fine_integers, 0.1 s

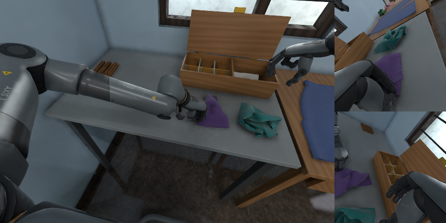R 611 -276 210, 1 0 -100, 72 69 1, 45, tips 16 16 123, 26 78 124, 6 78 125, -13 40 67. L 528 -23 15, 3 -4 -100, -51 86 -5, 0, tips 17 -45 119, 24 -57 123, 6 -50 120, -14 -43 57. Base. Head 12 49. Camera 126 16 508, 65 13 -75, 20 -98 0
61073,-27595,20994,12276,28876,73,4547,1628,1601,12317,2637,7785,12442,560,7811,12464,-1309,4014,6707,52797,-2252,1510,-8232,30136,-671,0,1711,-4489,11949,2447,-5736,12317,560,-5033,11976,-1353,-4271,5705,0,0,0,2024,8506

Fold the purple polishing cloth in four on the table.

61143,-27610,20933,12277,28882,73,4587,1640,1605,12318,2629,7806,12443,560,7753,12460,-1330,4069,6679,52838,-2217,1320,-8252,30134,-632,0,2013,-6187,11276,2341,-4398,11932,560,-4523,11869,-1344,-4307,5658,1,0,-2,2031,8485
